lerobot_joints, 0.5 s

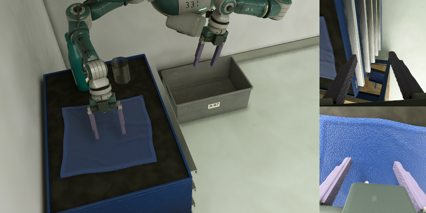R joints 85 69 -102 81 84 -53 20, 422 -400 1026, 36 -2 -93, -8 -100 -1, 80. L joints 79 20 -71 112 83 -92 91, 289 -14 1126, 4 -27 -96, -4 96 -27, 60. Torso joints 697. Camera 1149 -370 1891, -67 14 -73, 26 96 -5
{"right_j1.pos": 84.8, "right_j2.pos": 69.3, "right_j3.pos": -101.6, "right_j4.pos": 81.3, "right_j5.pos": 83.9, "right_j6.pos": -53.3, "right_j7.pos": 19.8, "right_grip.pos": 100, "left_j1.pos": 78.9, "left_j2.pos": 20.3, "left_j3.pos": -71.1, "left_j4.pos": 112.0, "left_j5.pos": 83.3, "left_j6.pos": -92.0, "left_j7.pos": 91.4, "left_grip.pos": 75, "t1.pos": 696.9}

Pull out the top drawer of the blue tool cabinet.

{"right_j1.pos": 84.8, "right_j2.pos": 69.4, "right_j3.pos": -101.6, "right_j4.pos": 81.4, "right_j5.pos": 83.8, "right_j6.pos": -53.4, "right_j7.pos": 19.8, "right_grip.pos": 100, "left_j1.pos": 56.1, "left_j2.pos": 34.7, "left_j3.pos": -73.3, "left_j4.pos": 122.9, "left_j5.pos": 63.0, "left_j6.pos": -65.1, "left_j7.pos": 87.9, "left_grip.pos": 75, "t1.pos": 696.3}
